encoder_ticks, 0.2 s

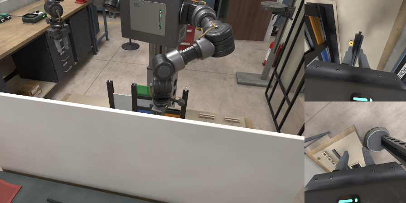R joints 130 57 -124 128 -78 17 67, 410 -380 1185, 1 0 -100, -100 1 -1, 41. L joints 96 33 -114 91 -69 4 63, 557 280 1025, 1 0 -100, 100 9 1, 19. Torso joints 885. Base. Camera 1230 564 1722, -71 -34 -62, -44 90 1
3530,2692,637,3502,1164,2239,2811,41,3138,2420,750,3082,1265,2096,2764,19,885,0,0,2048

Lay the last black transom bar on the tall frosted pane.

3529,2693,637,3502,1164,2237,2809,41,3193,2378,758,3156,1247,2127,2897,0,885,0,0,2048
